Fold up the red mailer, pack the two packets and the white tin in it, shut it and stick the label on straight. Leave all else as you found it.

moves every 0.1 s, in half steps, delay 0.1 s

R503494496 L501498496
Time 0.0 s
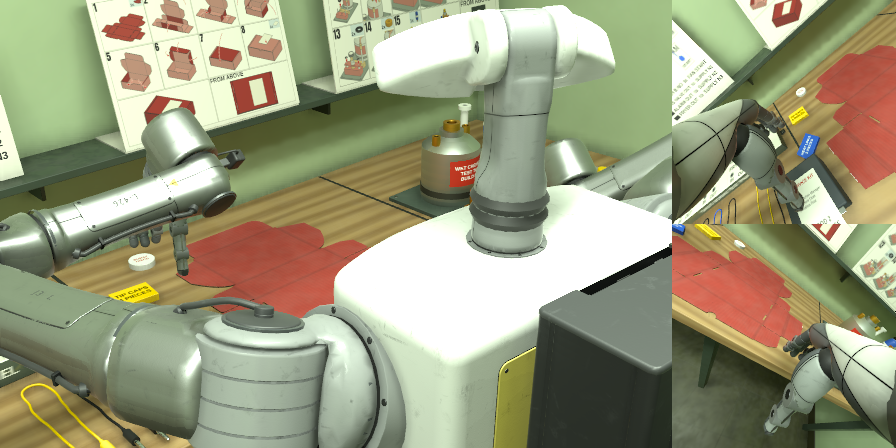C525 R567667568500600500439500579104t509490633i525612635m507613635r489613631e652574510 L434638528500600500561500421104t509510633i525388635m506387635r489387631e402599432

R487484494e463446516
R457472488
R432464481
R418458479 L496500497
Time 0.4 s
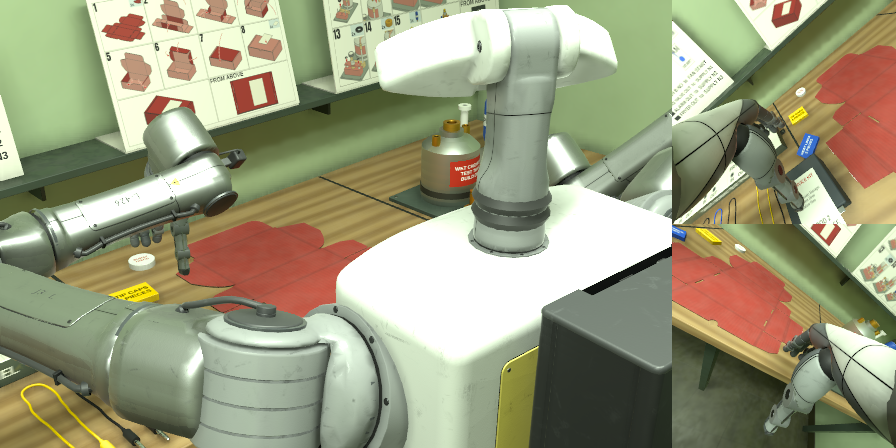C525 R561663567500600500439500580104t509490633i525612635m507613635r489613631e645564514 L435638528500600500561500421104t509510633i525388635m506387635r489387631e402599432

R413452478
R410450479
R408450479
R406450479
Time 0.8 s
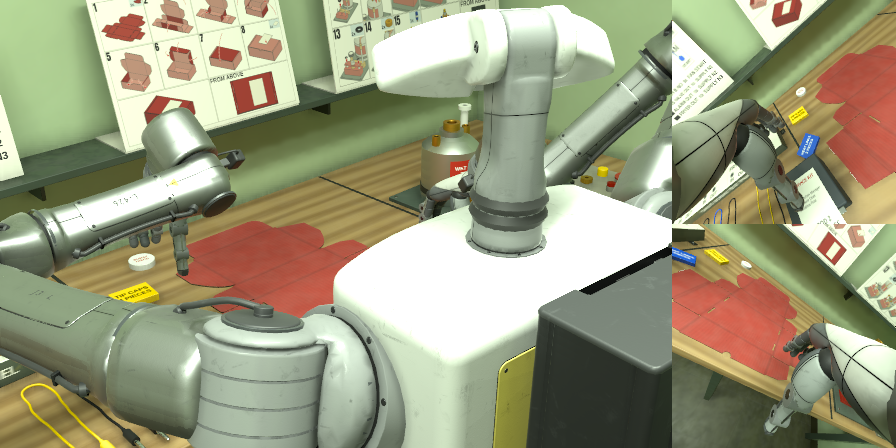C525 R542653563500600500440500580104t509490633i525612635m507613635r489613631e628551519 L434638528500600500561500421104t509510633i525388635m506387635r489387631e402599433

R410452479
R444468486e446476504
R479486492
hold
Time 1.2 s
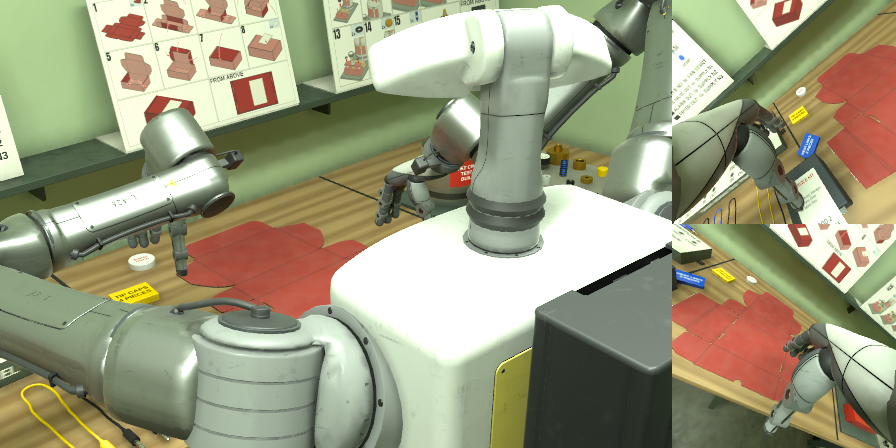C525 R527646560501600500439501580104t509490633i525612635m507613635r489613631e612542520 L434638528500600500561500421104t509510633i525388635m506387635r489387631e402599433

hold
hold
hold
R498496498
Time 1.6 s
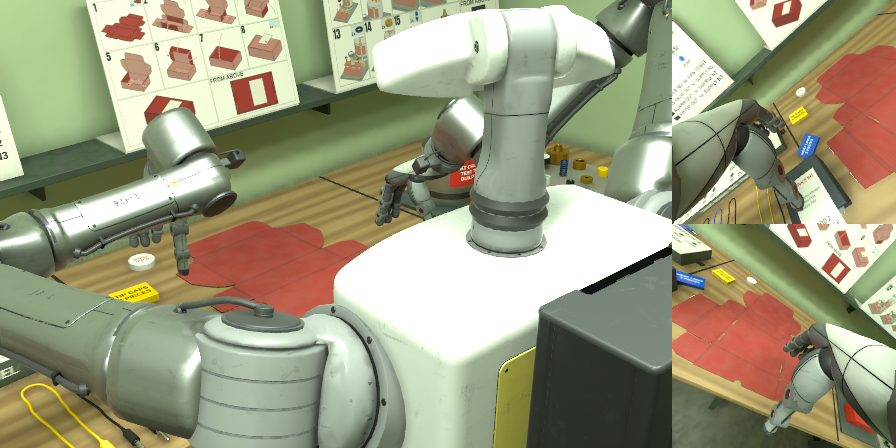C525 R527646560500600500439500579104t509490633i525612635m507613635r489613631e612542521 L434638528500600500561500421104t509510633i525388635m506387635r489387631e402599433

R501494496
hold
hold
hold
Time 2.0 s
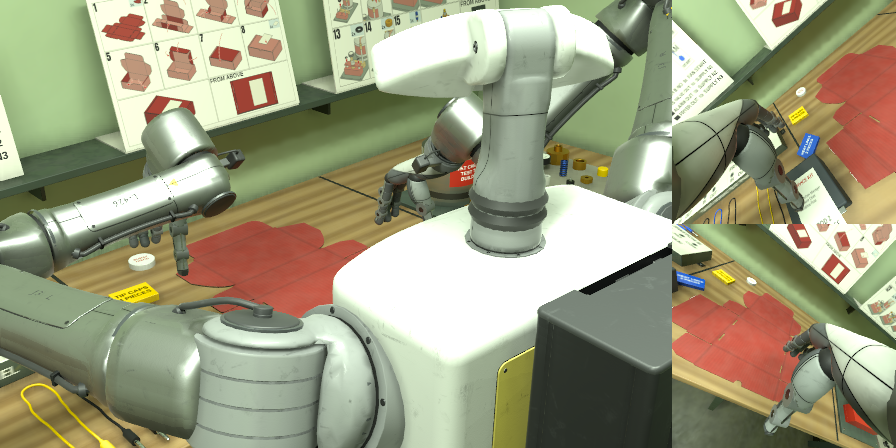C525 R527645560500600500439500579104t509490633i525612635m507613635r489613631e612542520 L434638528500600500561500421104t509510633i525388635m506387635r489387631e402599433

hold
B501495501
B502486502
B504476503
B507466505
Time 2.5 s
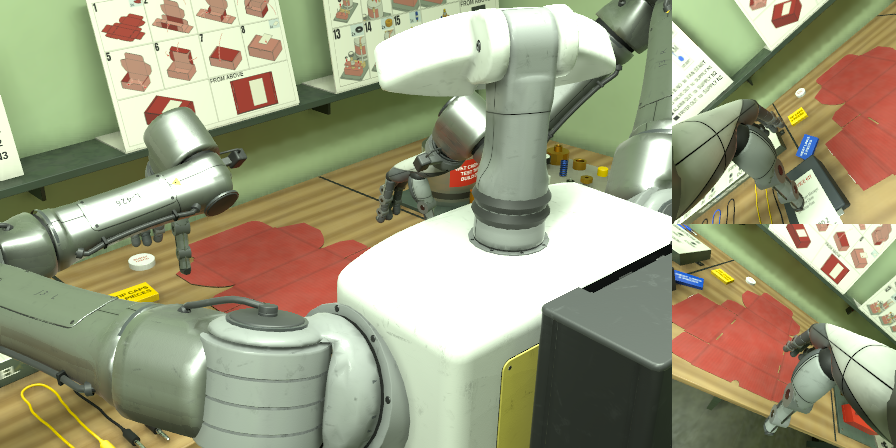C525 R528645562500600500439500579104t509490633i525612635m507613635r489613631e614542523 L436638530500600500561500421104t509510633i525388635m506387635r489387631e403599434

B508457506
B509450507
B511444508
B512439509
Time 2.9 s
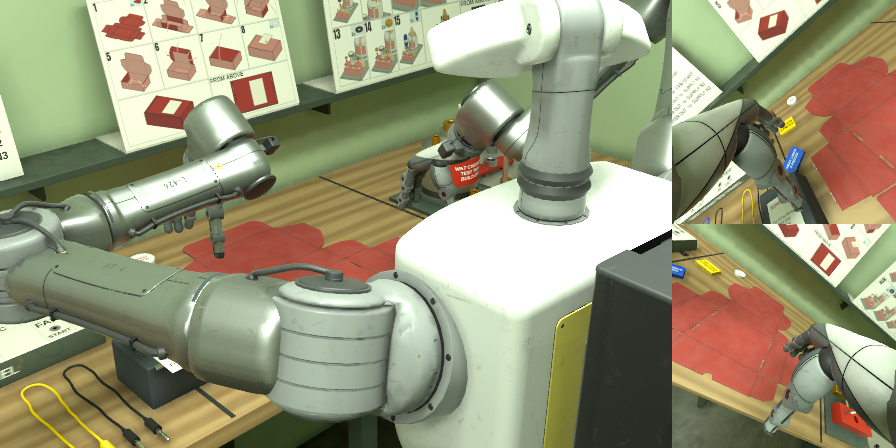C525 R539645577500600500437500578104t509490633i525612635m507613635r489613631e623542537 L447638543500600500563500422104t509510633i525388635m506387635r489387631e415599445

B512435509
B512434510
B512435510
B512438509
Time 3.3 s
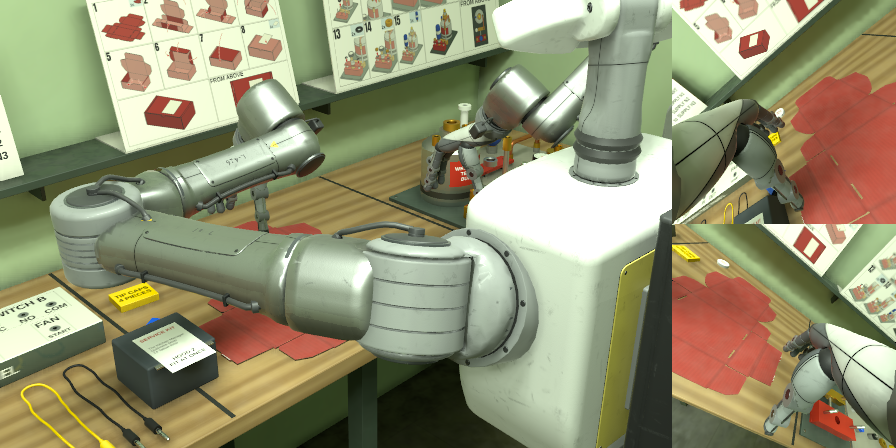C525 R553645598500600500435500576104t509490633i525612635m507613635r489613631e638542560 L462638562500600500565500424104t509510633i525388635m506387635r489387631e432599462

B511441508
B510447507
B508455506
B507463505
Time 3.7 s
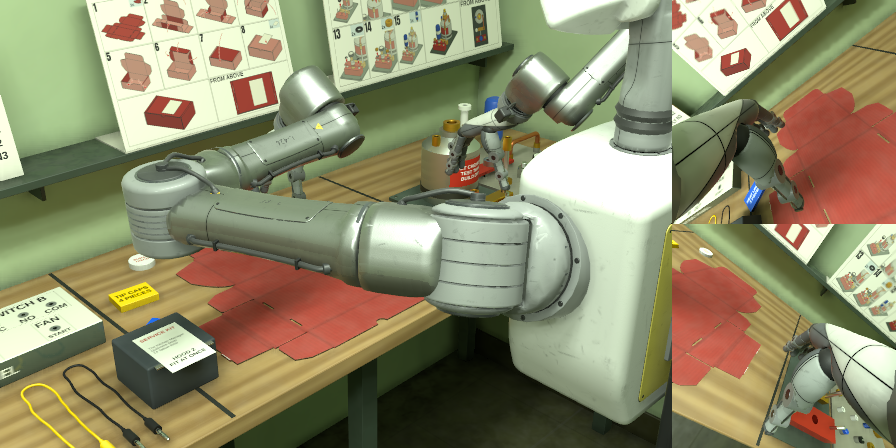C525 R565646617500600500433500575104t509490633i525612635m507613635r489613631e651542582 L475638579500600499567500425104t509510633i525388635m506387635r489387631e448599479

B505472504
B503483503
B501493501
hold
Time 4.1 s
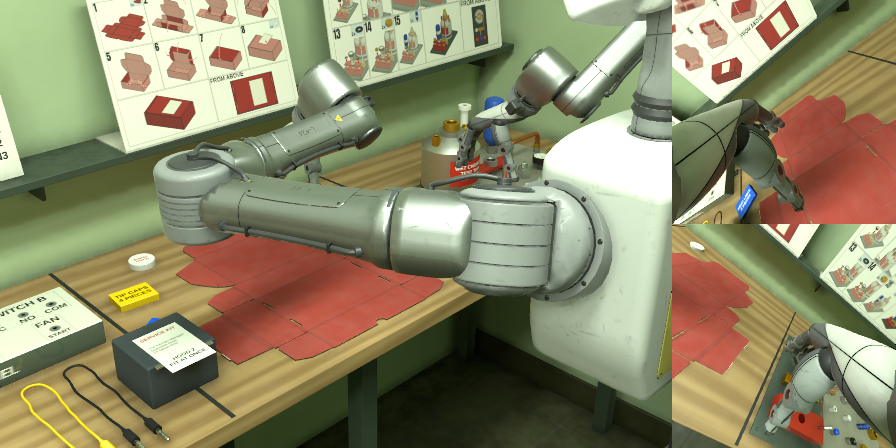C525 R570646625500600499433500574104t509490633i525612635m507613635r489613631e658542593 L481638586500600499567500426104t509510633i525388635m506387635r489387631e456599487

hold
hold
hold
hold
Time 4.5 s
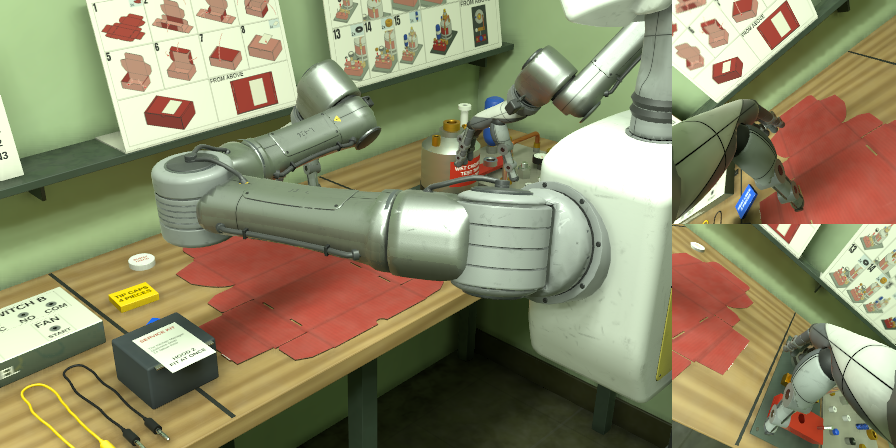C525 R570645625500600500433500574104t509490633i525612635m507613635r489613631e658542593 L480638586500600500567500426104t509510633i525388635m506387635r489387631e456599487

R499506496e493508502 L499506496e500510500
R499518496e493522502 L499520496e500524500
R499532496e493534502 L499536496e501538502
R499544498e492544506 L501546498e501546502
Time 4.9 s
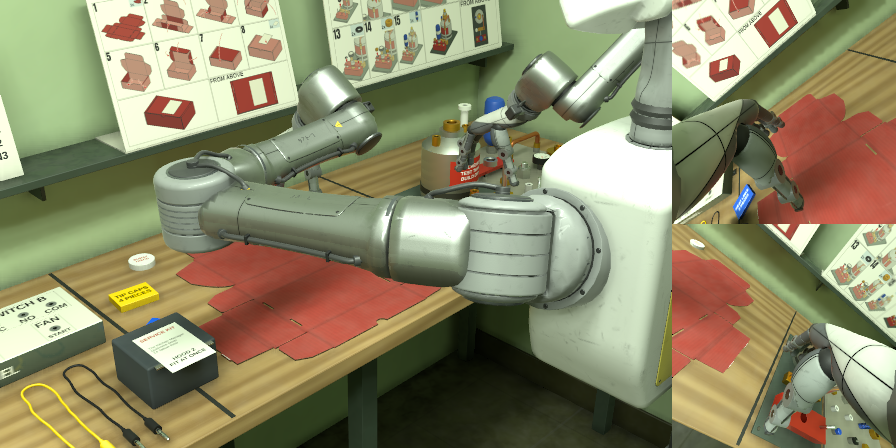C525 R570649625500600500433500574104t509490633i525612635m507613635r489613631e658544593 L480642586500600500567500426104t509510633i525388635m506387635r489387631e456601487

R501548498e492548508 L501548498e501548502
R501540498e493542502 L501540498e501542502
R501536496e494540500 L501536496e499542502
R501538496e493542502 L499538496e500544500
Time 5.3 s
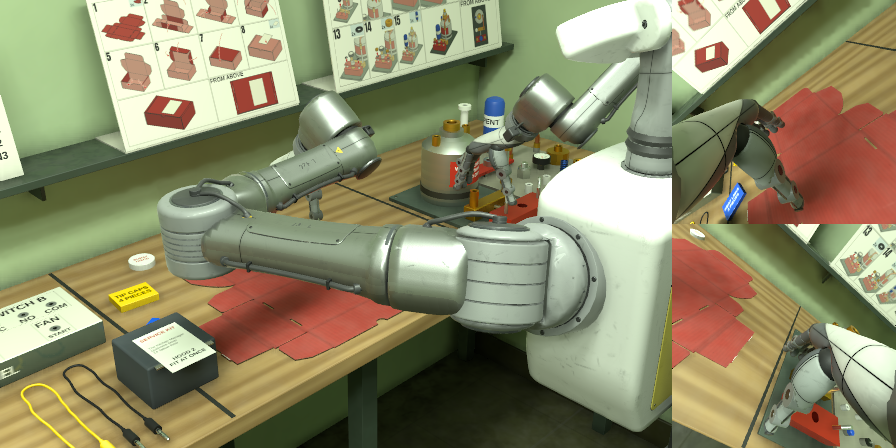C525 R570659625500600500433500574104t509490633i525612635m507613635r489613631e658554594 L480652586500600500567500426104t509510633i525388635m506387635r489387631e456610488

R501538498e493540502 L499538498e501542502
R501536498e494538500 L501538498e501540502
R501538498e494540500 L501538498e501542502
R501536496e494540500 L501536496e499542502
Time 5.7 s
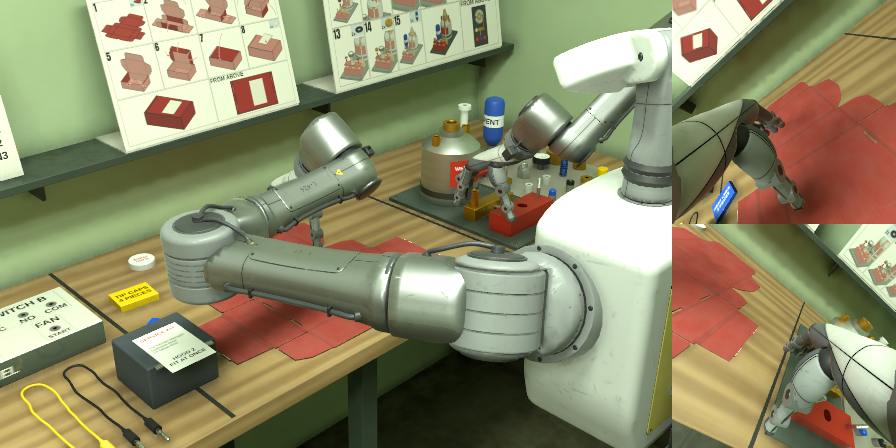C525 R570668625500600500433500574104t509490633i525612635m507613635r489613631e658562594 L480661586500600500567500426104t509510633i525388635m506387635r489387631e456619487

R499528496e495534496 L499528496e499534502
R499512498e493520496 L499514498e501520502
L501502498
hold
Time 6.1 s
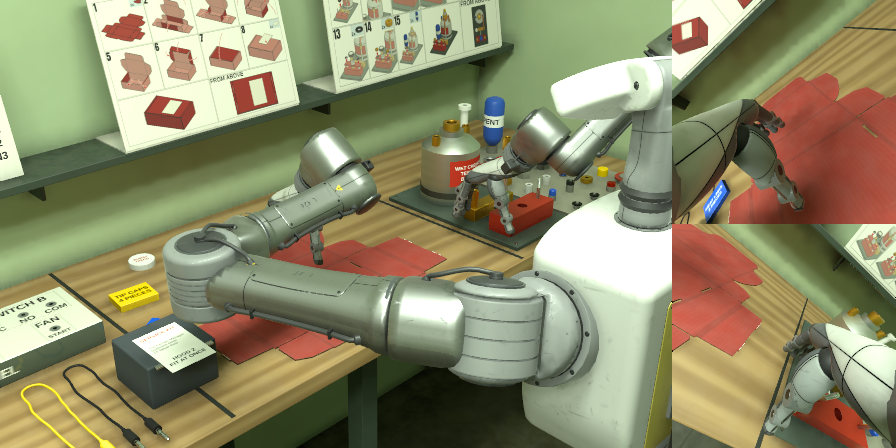C525 R570673625500600500433500574104t509490633i525612635m507613635r489613631e658569593 L480666586500600500567500426104t509510633i525388635m506387635r489387631e456626487

hold
hold
hold
R501498496 E512497
E539490
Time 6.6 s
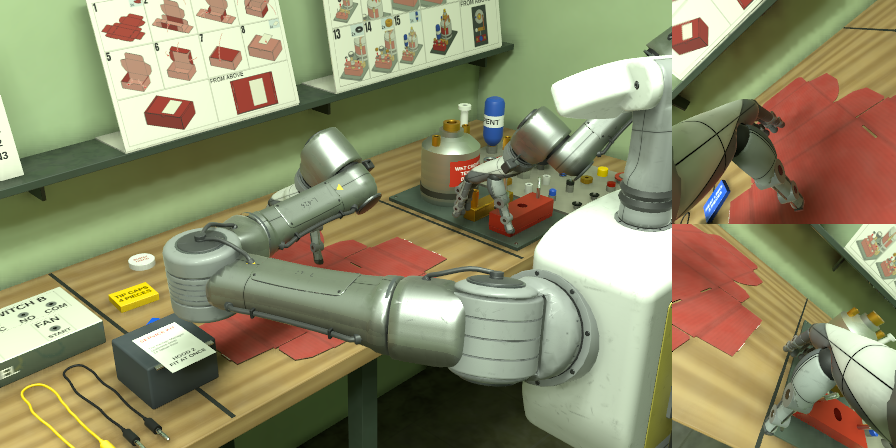C525 R570673625500600500433500574104t509490633i525612635m507613635r489613631e658569593 L480666586500600500567500426104t509510633i525388635m506387635r489387631e456626488

E570483
E592477
E594477
E574482
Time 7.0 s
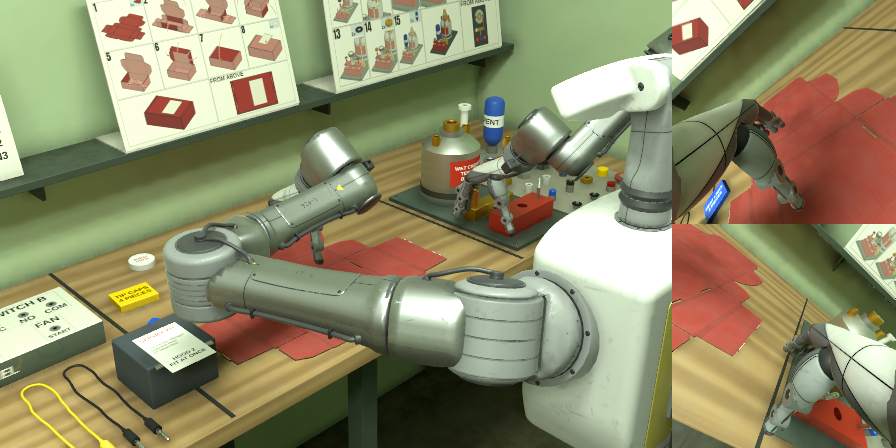C525 R570673625500600500433500574104t509490633i525612635m507613635r489613631e658569593 L480666586500600500567500426104t509510633i525388635m506387635r489387631e456626488

hold
hold
hold
L500498497
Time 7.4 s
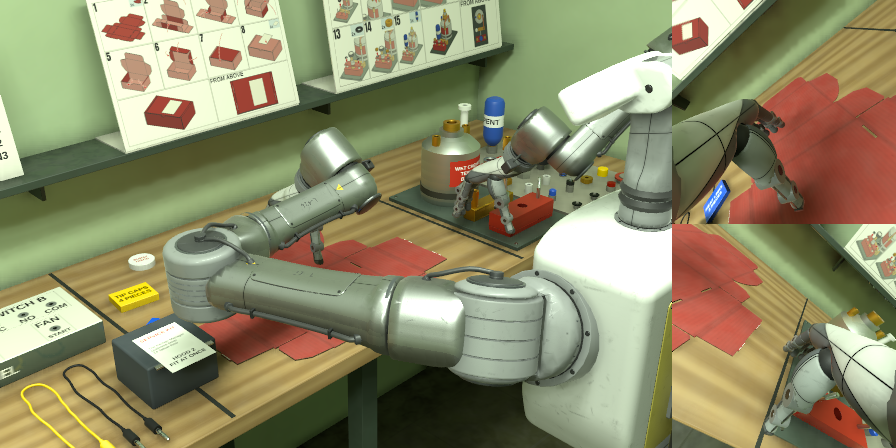C525 R570673625500600500433500574104t509490633i525612635m507613635r489613631e658569593 L480666586500600500567500426104t509510633i525388635m506387635r489387631e456626488

hold
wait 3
R503494503501502501500
R506488511503504503500
R512480520503506506500
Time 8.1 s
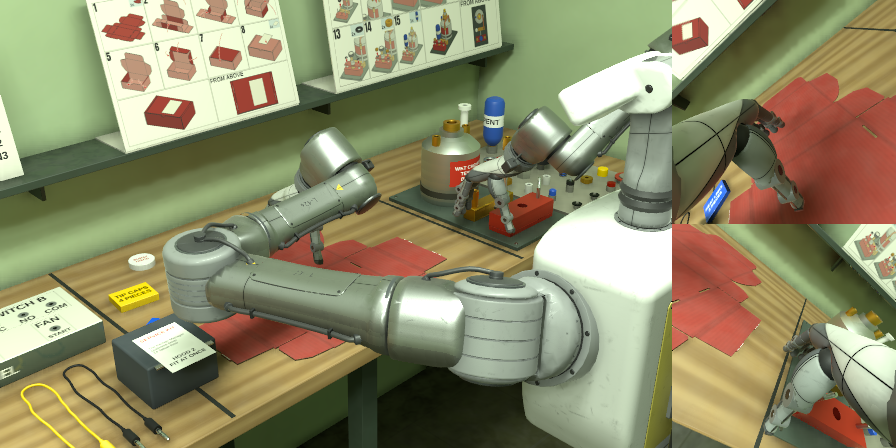C525 R570672626499600500433499575104t509490633i525612635m507613635r489613631e659569593 L480666586500600500567500426104t509510633i525388635m506387635r489387631e456626488

R518474528504508507500
R523468539504510510500
R529462545505514513500
R537460552506518514500
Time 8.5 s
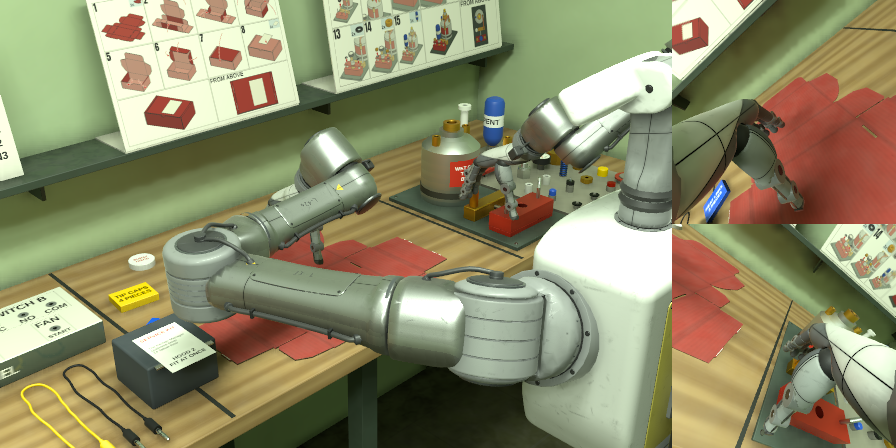C525 R574666633493600503439493579104t509490633i525612635m507613635r489613631e666571592 L480666586500600500567500426104t509510633i525388635m506387635r489387631e456626488

R542460554506518514500
R549460558505520515500e571548493
R555464558503522520500e573562493
R558472555502522521500e569566491
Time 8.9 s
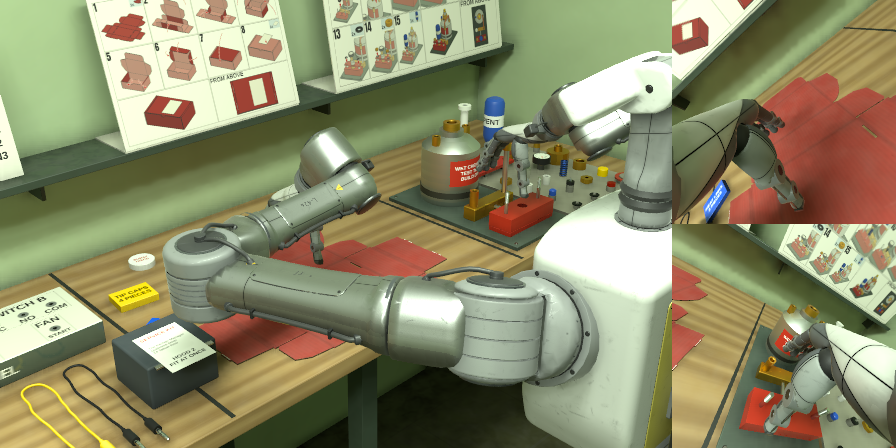C525 R583658646482598508452484587104t509490633i525612635m507613635r489613631e681579590 L480666586500600500567500426104t509510633i525388635m506387635r489387631e456626488

R558480552500522523500
R558492550496522524500
R552506547493520524500e552600495
R549524553489522526500m493511499r499504499e540614499
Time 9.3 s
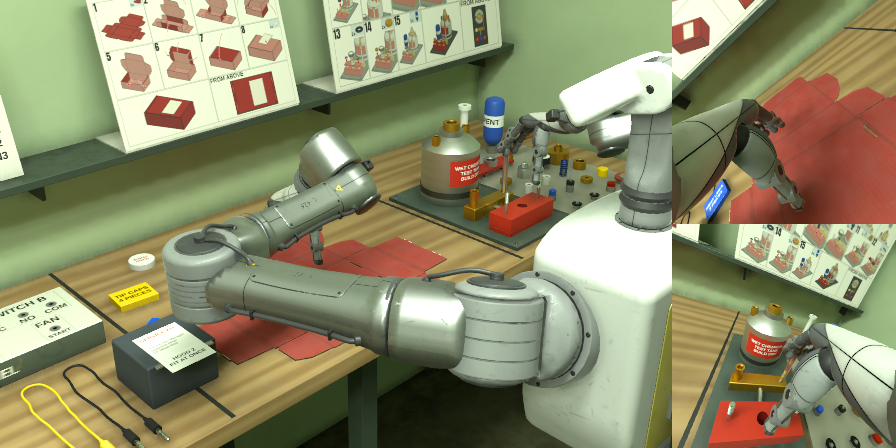C525 R594655656466593511469478592098t509490633i526611635m512598637r489612632e697598588 L480665585500600500567500426104t509510633i525388635m506387635r489387631e456626487

R531542546482520527500m496516498r500501500e520616505
R519560541478520526500i490514496m499506499e507628510
R498568534478516526500i490524494m500500499e486644514
R467566526479510522500i496527493m501498500e461648524
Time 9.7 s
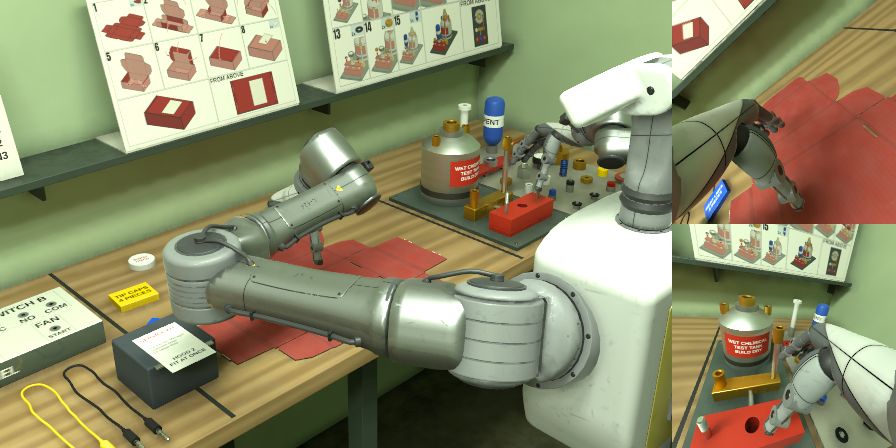C525 R598664665449586505483485597104t509490633i525605637m505615635r489614631e703625587 L481666586500600500567500426104t509510633i525388635m506387635r489387631e456626488

R444552527485508510500i500503499e433634536
R434538531490508499500i502496502e411610545
R426534534494504492500e395590549
R412534529495500487500t501511504e382576551
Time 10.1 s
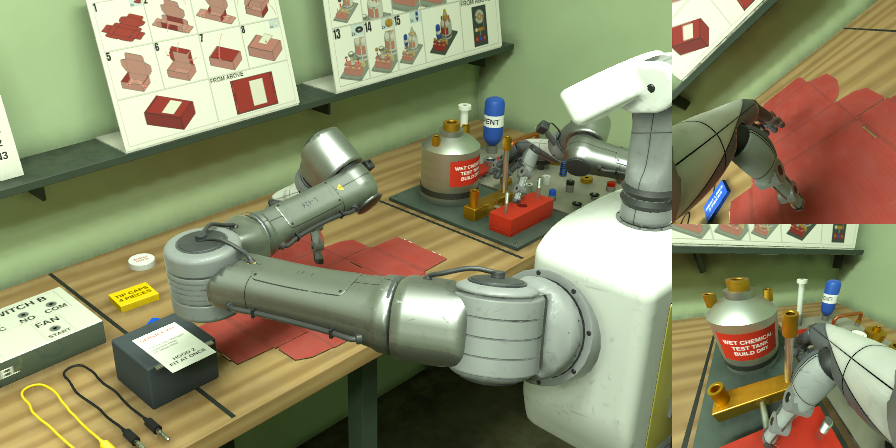C525 R587673671444583497488496599104t507475627i524614634m506613635r489614631e691651595 L481665586500600500567500426104t509510633i525388635m506387635r489387631e456626488

R393530519497500483500t503521508e370566550
R367524500501494482500t503523509i503501500e357556546
R493498499500500494500t501508502 B500500500
Rt501506502i506501500 L493500493
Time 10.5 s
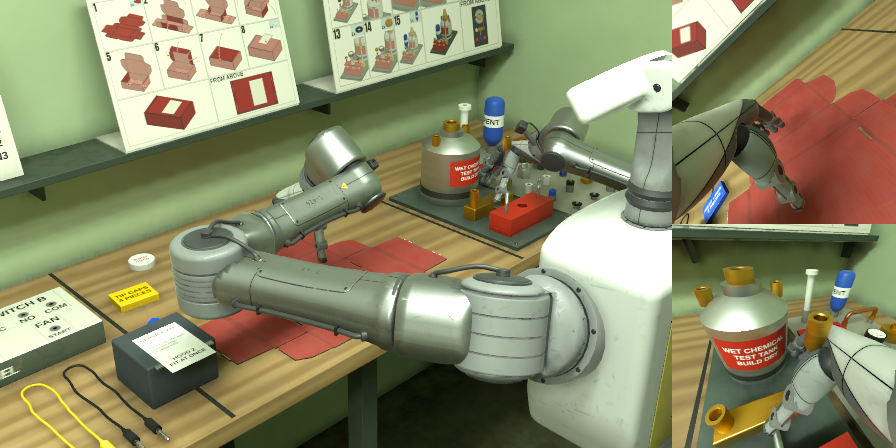C525 R580677676444583493489500599104t509490633i520613634m506613635r489614631e678661600 L482666587500600499567500426104t509510633i525388635m506387635r489387631e456626488

Ri507499500
Ri508500500
Rt500503501
Ri509499501
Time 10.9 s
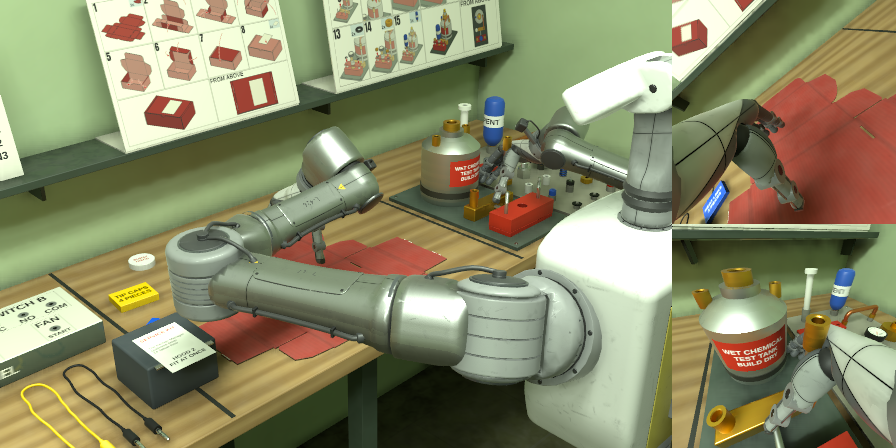C525 R580676676444583493489502599104t509491633i521613634m506613635r489614631e678661600 L481666586500600500567500426104t509510633i525388635m506387635r489387631e456626488

R498490496i507499501
R506484494i508499501
R514480494t500502501i508498501
R518478492i508498501
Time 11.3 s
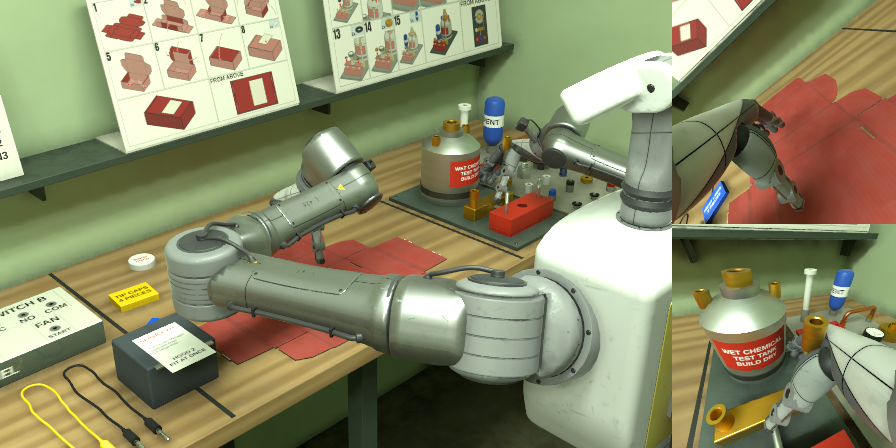C525 R581675676445583493489501599104t509493634i524613634m506613635r489614631e679660600 L481666587500600500567500426104t509510633i525388635m506387635r489387631e456626488

R521478492
R521476495t500498499
R524468498t500497499i499500500
R525458499i495502499
